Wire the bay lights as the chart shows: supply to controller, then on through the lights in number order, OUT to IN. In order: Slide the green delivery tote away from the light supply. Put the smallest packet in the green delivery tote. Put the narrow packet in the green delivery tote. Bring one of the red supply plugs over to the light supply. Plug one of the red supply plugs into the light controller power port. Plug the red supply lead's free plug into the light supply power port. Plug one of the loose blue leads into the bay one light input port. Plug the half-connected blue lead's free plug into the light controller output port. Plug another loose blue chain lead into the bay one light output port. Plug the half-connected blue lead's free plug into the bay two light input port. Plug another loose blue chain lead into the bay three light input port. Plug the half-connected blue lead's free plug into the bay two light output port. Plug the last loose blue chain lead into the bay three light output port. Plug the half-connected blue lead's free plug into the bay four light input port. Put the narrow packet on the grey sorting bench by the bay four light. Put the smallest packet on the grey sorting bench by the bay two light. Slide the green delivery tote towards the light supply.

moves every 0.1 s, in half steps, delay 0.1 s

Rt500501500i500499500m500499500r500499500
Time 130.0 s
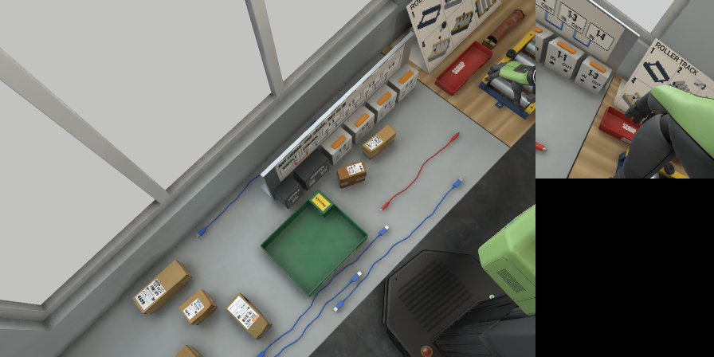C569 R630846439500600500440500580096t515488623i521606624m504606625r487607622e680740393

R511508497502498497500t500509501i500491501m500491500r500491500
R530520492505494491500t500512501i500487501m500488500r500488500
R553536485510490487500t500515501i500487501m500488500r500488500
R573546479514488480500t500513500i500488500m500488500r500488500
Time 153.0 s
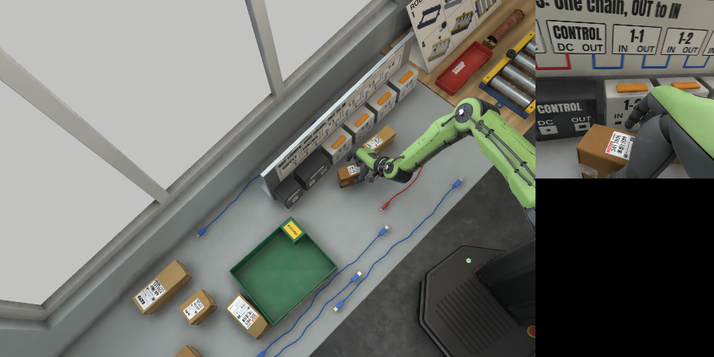C569 R512882391456589488473499596044t515506625i515586625m506543574r490540566e587786387

Rt500504500i500495500
Rt500504500i500495500
Rt500503500i500495500
Rt500503500i500495500
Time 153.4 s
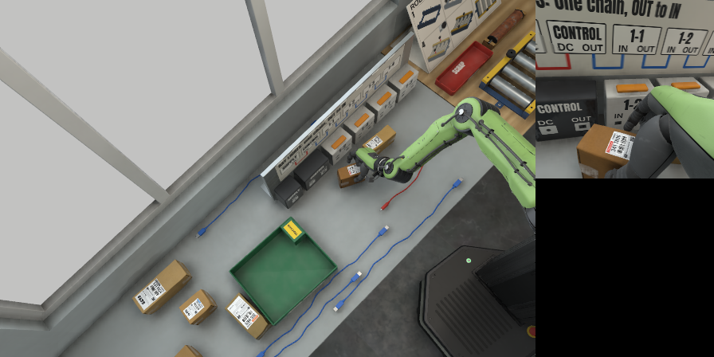C569 R512882391456589488473499596036t515511625i515580625m506543574r490540566e587786387

Rt500503500i500495500
R496502500t500504500i500495500
Rt500499500i500495500
Ri500495500
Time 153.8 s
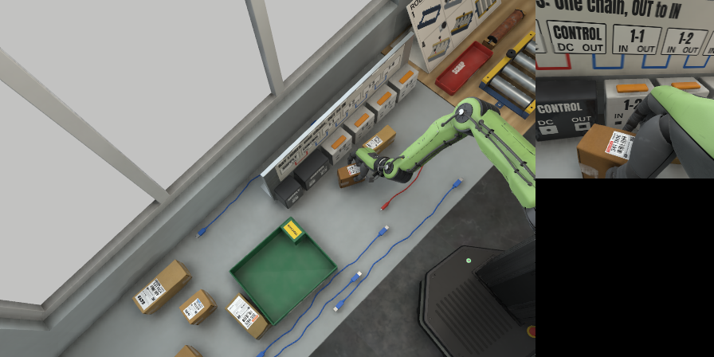C569 R511882391456589488473499596032t515512625i515574626m506543574r490540566e587786387

Ri500495500
Ri500494500
Rt500507500i500494499
Rt501517498i502485496m500500497r500501497
Rt501526495i503477492r500500497
Rt502527495i504476492m500500497r500500497
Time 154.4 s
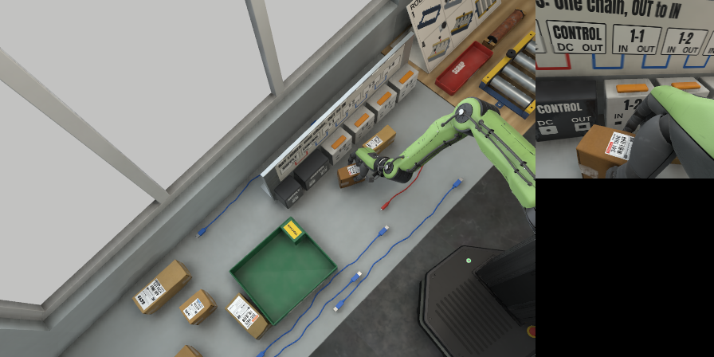C569 R512882392456589488473499596028t515513624i515569625m506544572r489541564e587786387

Rt502528494i504475492m500500497r500500497
Rm500500497
Rm500500497r501501497
Rm500500497
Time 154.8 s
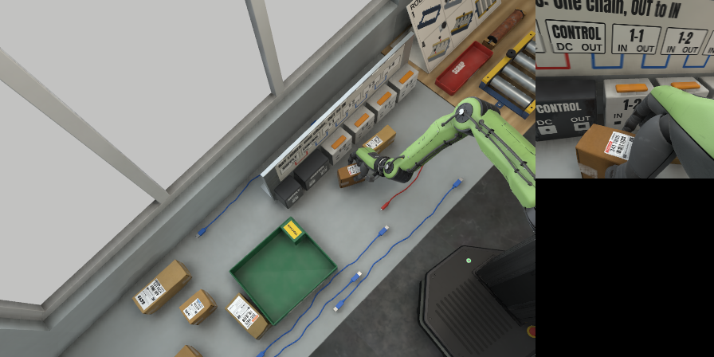C569 R512882392456589488473499596028t516514624i517569625m506544568r489542561e587786387

R494498499
R494488499m500500497r500501497
R494472499500500504500
R489454498507498504500t500524495i501478493m500500497
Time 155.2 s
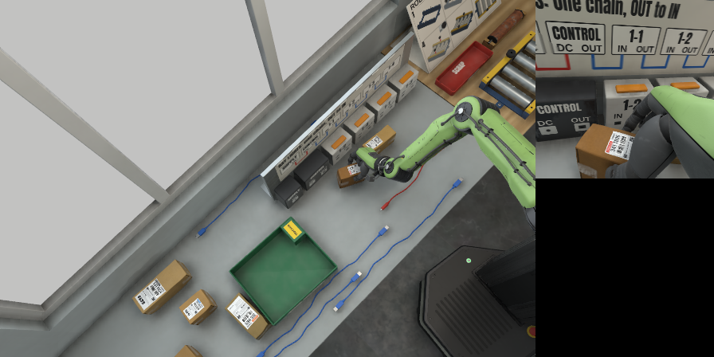C569 R511880392455589488473500596027t515514624i517569625m506544565r490543558e586783388

R485444494517496503500t501519497i500482495m500501498r500500498
R471432483526494504500t502521496i501480494
R454424472531494507500t503524496i503478493r500500498
R441426455525494508500t503526495i504476492
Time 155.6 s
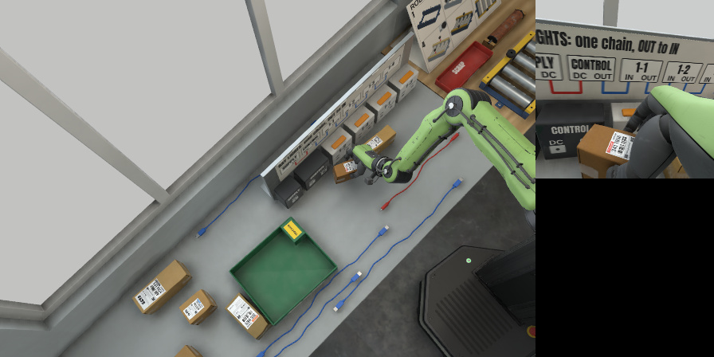C569 R505866389453588500470483594028t515514624i515569625m506545563r490543556e577773388

R437436441517498510500t502528494i504474491
R437460430501504510500
R440488425489510507500
R445506425485510502500
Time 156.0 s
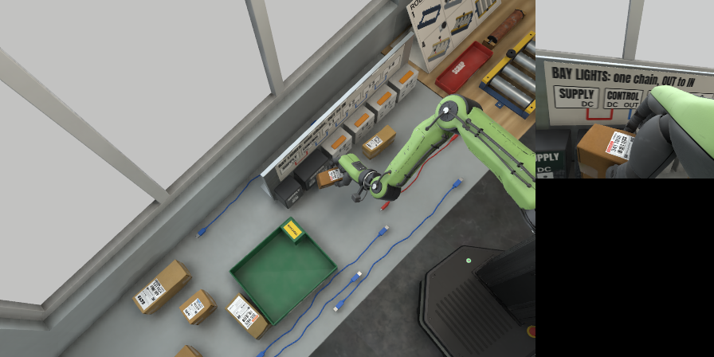C569 R492858376448585505473478594028t515514624i514569625m506545563r490543555e576784383

R453510430484510500500
R464508443487508499500
R476504458492506498500
R490500478497504498500
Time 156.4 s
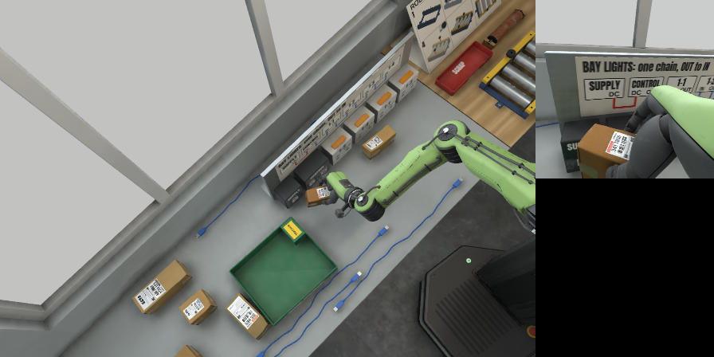C569 R484860364449586500479487597028t515514624i514569625m506545563r490543555e575799374

hold
R502498501499500502500
hold
hold
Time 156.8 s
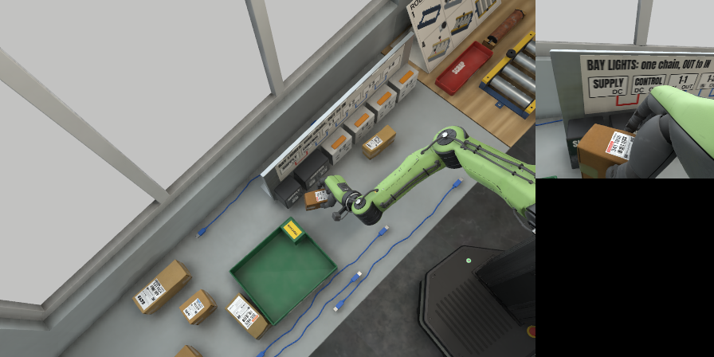C569 R484860363449586500479488597028t515514624i514569625m506545563r490543555e575799373

B501500500
B507500502
B519500507
B534500511
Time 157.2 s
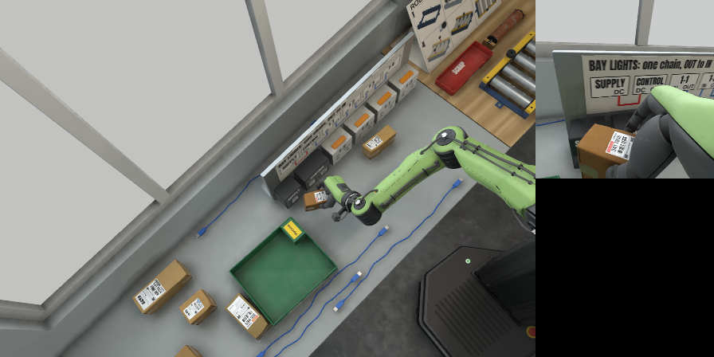C569 R482860360449586499479488597028t515514624i514569625m506545563r490543555e571799370

Rt501527494 B546501515
B556501518
B562501520
B565501520
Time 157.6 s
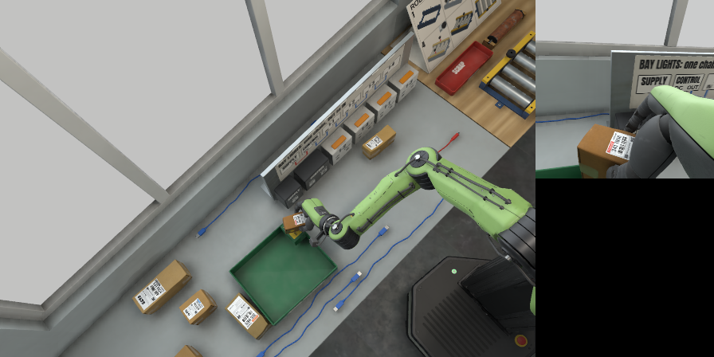C569 R460860338449586497474488596028t515514624i514569625m506545563r490543555e550799353

R501498498 B563501522
B559501521
B551501518
B540500514
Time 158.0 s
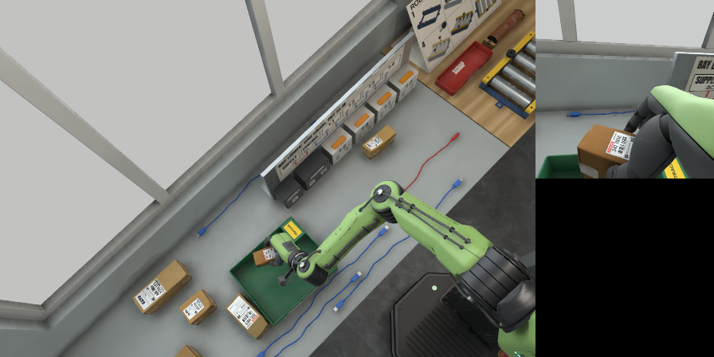C569 R437861312450586494468488594028t515514624i514569625m506545563r490543555e527799333

R507498504 B527500508
B512500504
hold
hold
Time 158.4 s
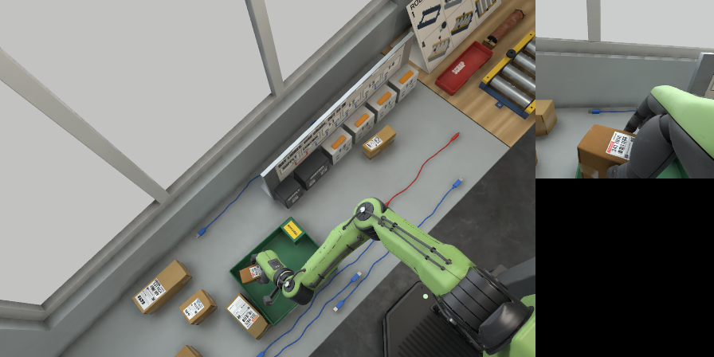C569 R432861305450586493467488594028t515514624i514569625m506545563r490543555e521799327

R508516507497502498500 B501500500
R508540507493504496500
R508558507491506495500
R508558507490508494500
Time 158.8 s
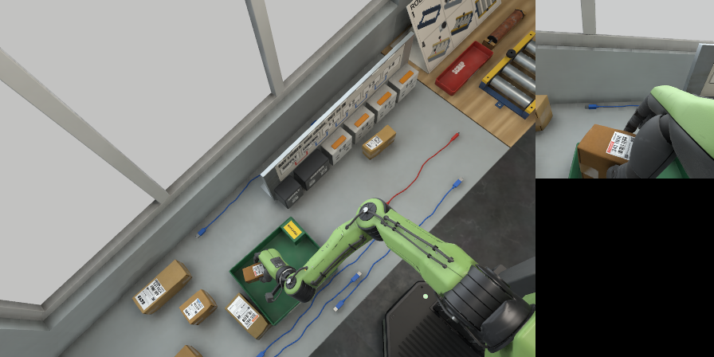C569 R433867306451587491469492595028t515514624i514569625m506545563r490543555e522802325

R508554507489508496500
R503544502490506497500
R501534498496502495500
R499524497
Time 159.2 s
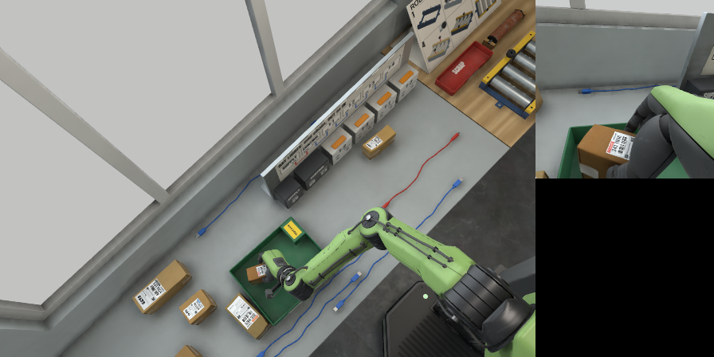C569 R434877307454588488473499596028t515514624i514569625m506545563r490543555e524808320

R500516500499500497500
R500514500499500497500
hold
R501502498
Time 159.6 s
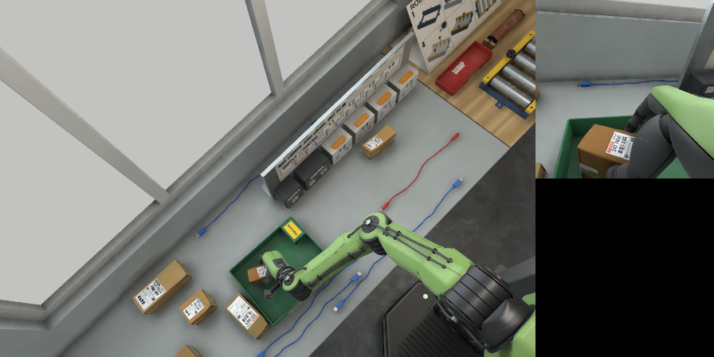C569 R434880307456589487472500596028t514514624i514569625m506545563r490543555e523809318

hold
hold
Rt500521497i503481495
Rt500507500i501493499
Rt500499500i500501500
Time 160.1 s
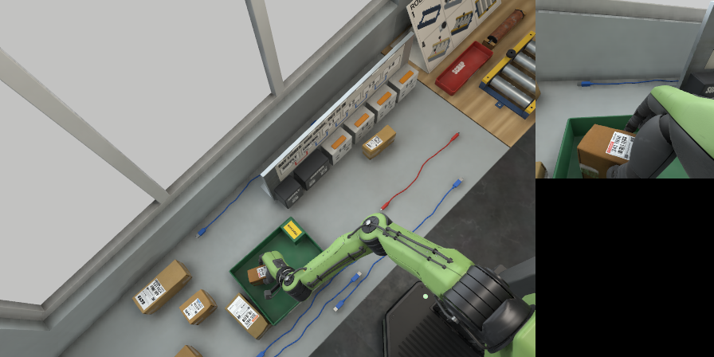C569 R434880307456589488472500596028t514514624i514569625m506545563r490543555e523809318

R500502500t500498500i500502500
Rt500498500i500503500
Rt500497500i500503500
Rt500491500i500514500m500499505r500498505
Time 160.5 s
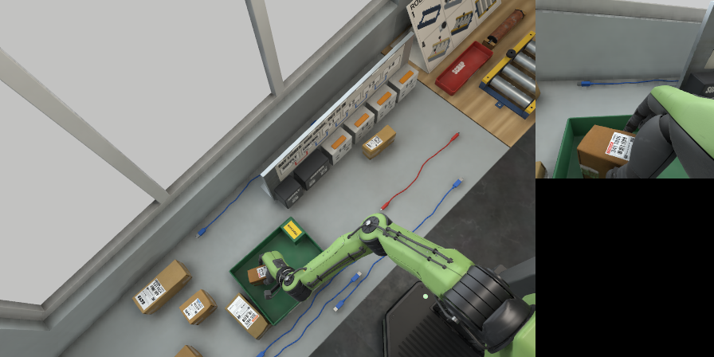C569 R434880307456589488472500596033t514511625i514573626m506545563r490543555e523810318

Rt501489500i501518500m500498507
Rt501494500m500499507r500498509
Rt501499500m500500506
Ri500501500m500501504r501499507
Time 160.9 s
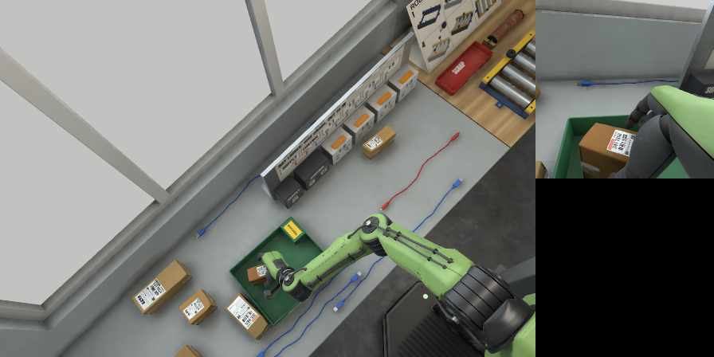C569 R434880307456589488472500596050t515501625i515590626m506543570r490540563e523810318

Rr501500507
R500500500t500501500m500500501r500500506
R502484501500502504500m500500501
R501466503499502509500r500501502
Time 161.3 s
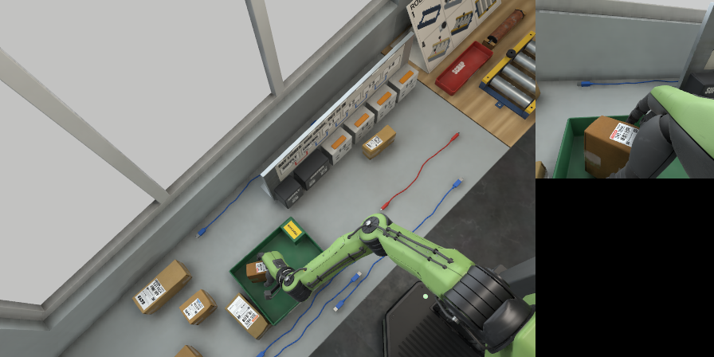C569 R434880306456589488472499596050t515502625i515591626m506543574r490540570e524809319

R499456502500500512500r500500498
R501462498499500509500r500500495
R503478499
R501492498
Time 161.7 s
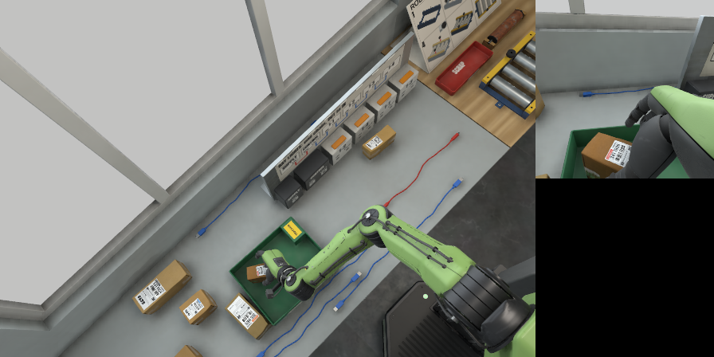C569 R434872307450586488473498596049t515503625i515591626m506544574r490540568e524805323

R498498499500500500500
hold
hold
hold
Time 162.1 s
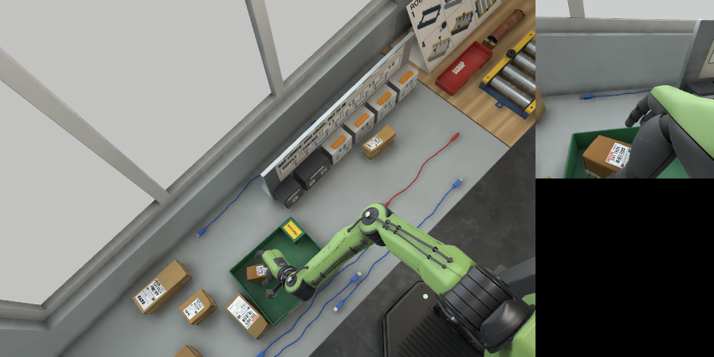C569 R434872307450586489473497596049t515503625i515591626m506544574r490540566e523805323

R495490509502492504500
R489482522504484505500
R488482544509476505500
R493486563512470503500
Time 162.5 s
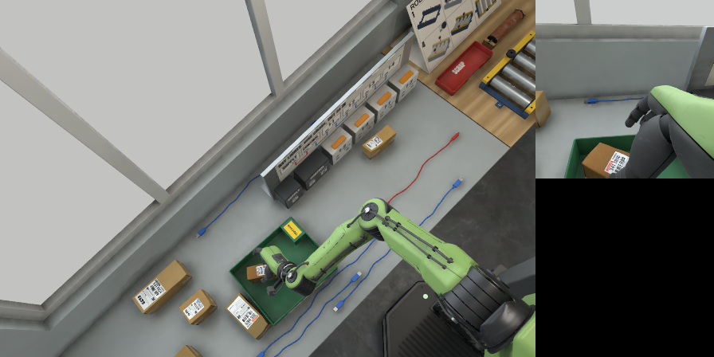C569 R432869311449585486464493593049t515503625i515591626m506544574r490540566e523799328

R501492577514468499500
R508498577513468494500
R520506563511472490500
R528514547508476486500
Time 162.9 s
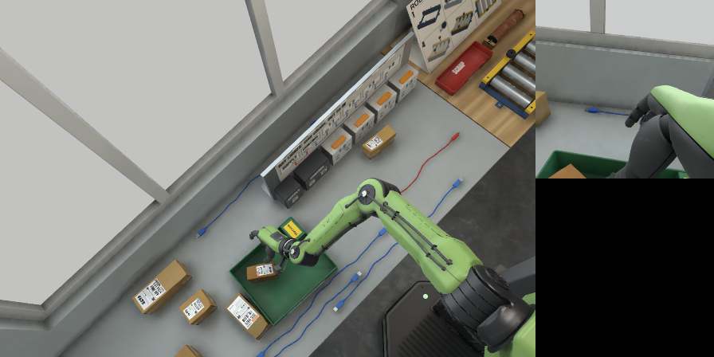C569 R434869326455588483444487582049t515503625i515591626m506544574r490540566e522785338

R529518529504482489500
R526518515503488490500
R518510506
hold
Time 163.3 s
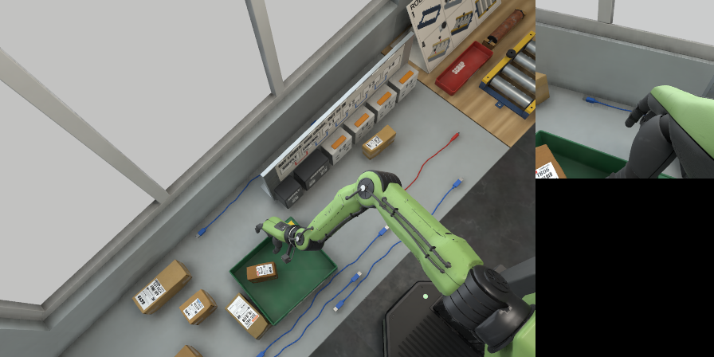C569 R439872330463591482436489576049t515503625i515591626m506544574r490540566e522781340

hold
R500500500
B499500500
B495500500
B488500500
